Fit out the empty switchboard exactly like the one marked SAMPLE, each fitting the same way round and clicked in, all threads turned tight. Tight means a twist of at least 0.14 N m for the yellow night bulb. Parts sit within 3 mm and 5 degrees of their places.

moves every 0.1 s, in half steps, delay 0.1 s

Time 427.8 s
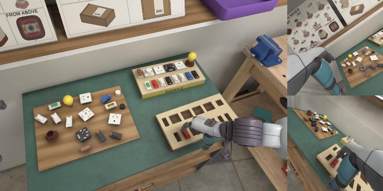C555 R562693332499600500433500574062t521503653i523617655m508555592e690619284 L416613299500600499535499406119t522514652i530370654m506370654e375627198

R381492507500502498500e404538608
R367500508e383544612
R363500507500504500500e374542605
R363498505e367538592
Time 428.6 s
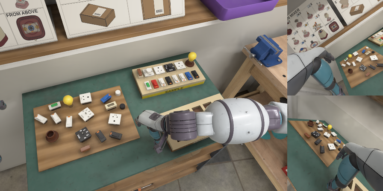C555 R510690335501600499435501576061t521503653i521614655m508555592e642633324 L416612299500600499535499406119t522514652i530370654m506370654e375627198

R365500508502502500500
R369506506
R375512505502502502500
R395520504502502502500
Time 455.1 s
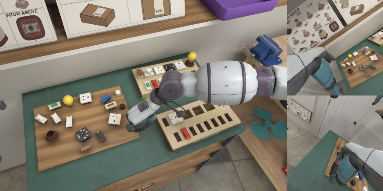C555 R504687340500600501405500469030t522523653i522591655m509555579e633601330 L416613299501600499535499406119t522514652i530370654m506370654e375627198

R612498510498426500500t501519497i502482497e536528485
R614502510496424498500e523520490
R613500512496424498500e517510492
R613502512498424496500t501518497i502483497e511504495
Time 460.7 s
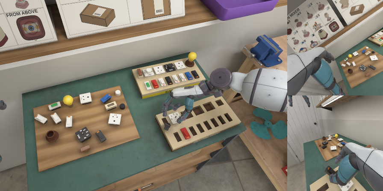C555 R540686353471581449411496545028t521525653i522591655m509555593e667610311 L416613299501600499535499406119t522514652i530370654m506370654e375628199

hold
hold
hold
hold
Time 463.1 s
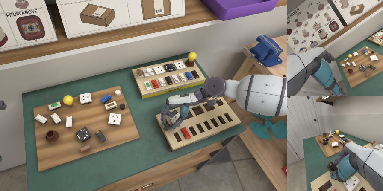C555 R537694349474582449410499544013t521535653i523581655m509555593e665612312 L416613299501600499535499406119t522514652i530370654m506370654e375628199

Rt501510498i502490498m500500497
Rt501515496i502486496m500500496
Rt501514497i502487497
R500496500500498500500m500500496
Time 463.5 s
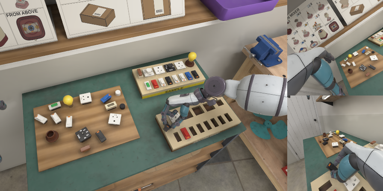C555 R538694349474582449410499544006t522539652i524576654m509555589e665612312 L416613299500600499535499406119t522514652i530370654m506370654e375628199

R500486500t502514496i502487496m500500496e500486500
R508476499506494497500t502516495i502484495m500500496
R520466498515486493500t502517495m500500496
R535468495527476490500
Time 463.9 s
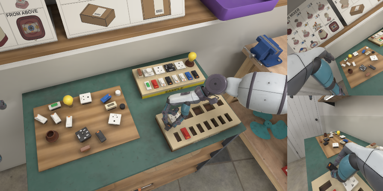C555 R538691349476583450409499542005t521540653i524576654m509555585e665609312 L416613299500600499535499406119t522514652i530370654m506370654e375627198

R551478495539466488500m500500496
R563490492547458486500
R569494492551454489500e540484463
R571496490553454495500t503517495m500501498e549492452
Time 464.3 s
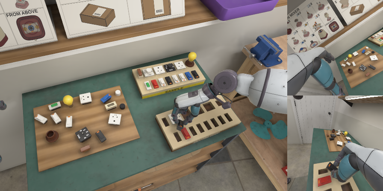C555 R549687349493595471402499520005t521540653i524576654m509555580e671605307 L416613299501600499535499406119t522514652i530370654m506370654e375627198

R573498489552454499500e556502441
R575504489552454503500
R573510491550456507500
R563522490541462508500
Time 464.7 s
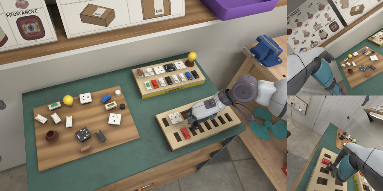C555 R567687348496599514402499481006t521540653i524576654m509556578e684605294 L416613299501600499535499406119t522514652i530370654m506370654e375627198

R549524494531470509500
R530524499519480508500
R514520499510490503500
R504512500
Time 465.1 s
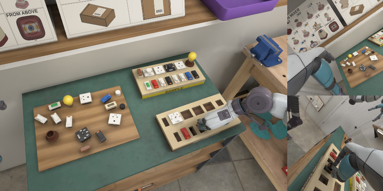C555 R576692348486593533407499463006t521540653i524576654m509556578e693609282 L416613299501600499535499406119t522514652i530370654m506370654e375627198

R500506498
hold
R500500500
hold
Rt504516495
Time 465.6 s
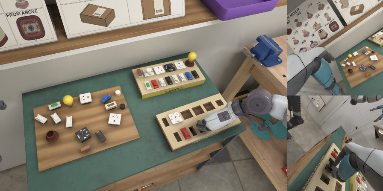C555 R576693348486593534407500462006t521540653i524576654m509556578e693609281 L416613299501600499535499406119t522514652i530370654m506370654e375627198

R500500500
R498500502496496496500
R491500505489492487500
R491502507487492485500
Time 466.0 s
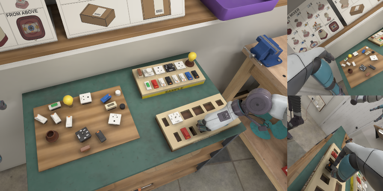C555 R576693348487594533408501461006t522540653i524576654m509556578e692609282 L416613299500600499535499406119t522514652i530370654m506370654e375627198

R496504504493496489500
R504506498
R509502495
R509502495
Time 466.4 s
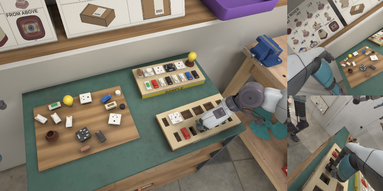C555 R575694348493596527410505458006t522540653i524576654m509556578e689609288 L415613299501600499535499406119t522514652i530370654m506370654e375627198

R506502497
R502506498499500494500
R496510500497500484500
R492512501496500478500e470484541
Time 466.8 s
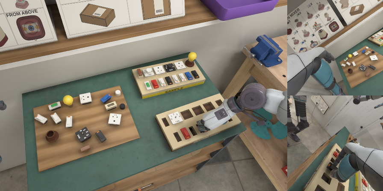C555 R576694348493596527410505458006t522540652i524576654m509556578e689609287 L416613299500600499535499406119t522514652i530370654m506370654e375627198

R492512503496500480500e468484541
R492510503498500482500
R494510501499500486500
R498512502
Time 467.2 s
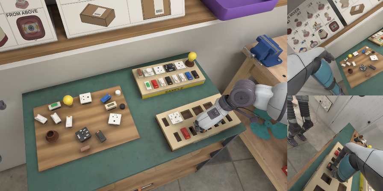C555 R574696348507597525411518457006t522540652i524576654m509556578e683606295 L415612299500600499535499406119t522514652i530370654m506370654e375627199

R498510504
R500506502
hold
hold
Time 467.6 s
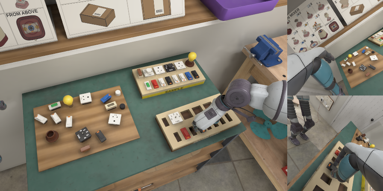C555 R574698348510596525412520457006t522540652i524576654m509556578e681606297 L416613299500600499535499406119t522514652i530370654m506370654e375627198

Rt502508498i501492498
R502502500t499500500i500499500
R502500500t500499500i500501500
hold
R500498502t501499500i500501500
R500494502
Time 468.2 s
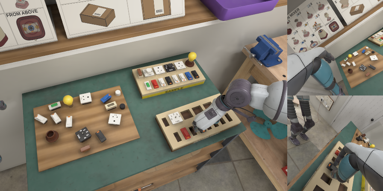C555 R574697348510596525412520457008t521538653i523578654m509556578e681606297 L416613299501600499535499406119t522514652i530370654m506370654e375627198

R500482500t500495500i499504500m500500501
R502472500500502500500t500491500i499510499m500499506
R502470498498514500500t500490501i499511500m500500507
R500474496496532500500i499507500m500500507
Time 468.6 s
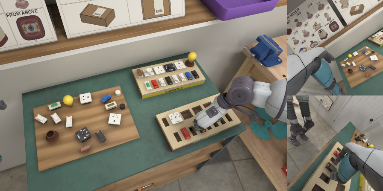C555 R574693348511596524411520459018t521532653i523585654m509555582e682605296 L416613299501600499535499406119t522514652i530370654m506370654e375627198

R503486494494554499500t500496500m500500507
R507496493492572499500m500499506e520498476
R509500491492582501500m500499505e520498474
R507498493494584503500e523502472
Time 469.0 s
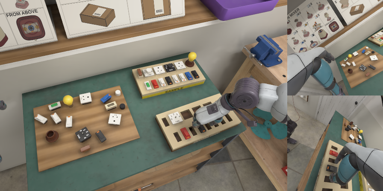C555 R575691346519597512402520499025t521527653i522590654m509555590e685605292 L416613299501600499535499406119t522514652i530370654m506370654e375627198

R509500491494582503500e518506476
R509500491496578504500e514506479
R511500491495574506500e512506481
R509500493497568506500
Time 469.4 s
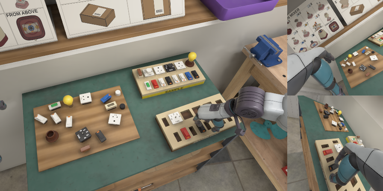C555 R577690344519598495418519554025t521526653i522590654m509554592e689606288 L416612299501600499535499406119t522514652i530370654m506370654e375627198

R509502493497560506500
R507498495500554504500
R507500495500544504500
R505502494500534502500
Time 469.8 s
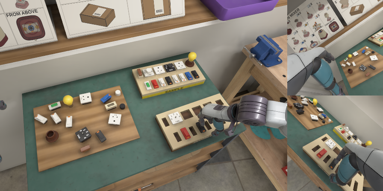C555 R579690342510598486448517583025t521526653i522590654m509554592e691607285 L416613299501600499535499406119t522514652i530370654m506370654e375627198

R504502496500524502500
R502504498500516502500
R502510498500508500500
R500518498
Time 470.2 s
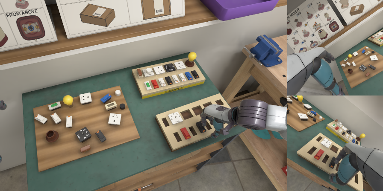C555 R579691341506599484462517591025t521526653i522590654m509554592e691607284 L416613299501600499535499406119t522514652i530370654m506370654e375627198

R498524498
R500524500
R502528498
R502530498i499504501
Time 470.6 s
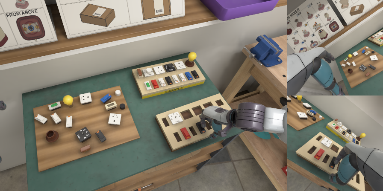C555 R579694342506599486462515591023t521526653i523586653m509554592e691608285 L416613299501600499535499406119t522514652i530370654m506370654e375627198

Ri499506502
R502524496i499505502
R503522494494500497500i499507502
Ri499508502
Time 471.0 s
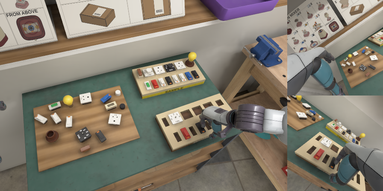C555 R579694342505599487462514591023t521526653i523586654m509554592e691608285 L416613299501600499535499406119t522514652i530370654m506370654e375627198

Rt500499500i499509502
R502518496t500495500i498513502
R502508496t500492500i498519501
R500500498t500490500i498524500
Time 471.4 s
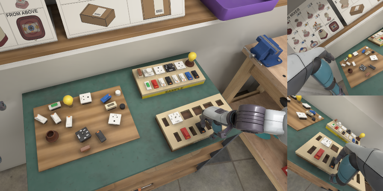C555 R579694341505599487462514592027t521524653i522588655m509554592e691609284 L416613299501600499535499406119t522514652i530370654m506370654e375627198

R496490502i498525499e495486510
R476478504i500515499
R449468505500496500500i501496500
R417478506502494500500i501489500
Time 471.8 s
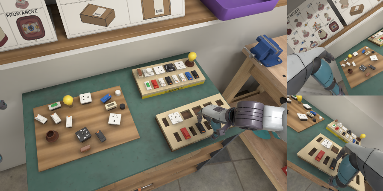C555 R577692342506599485462516591048t521516653i520613654m509554592e689607287 L416613299500600499535499406119t522514652i530370654m506370654e375628199

R391490510502494500500i501489500
R375500511502492500500i500494500e402480603
R368500514504492502500e393484599
R366500512504492502500e385488592
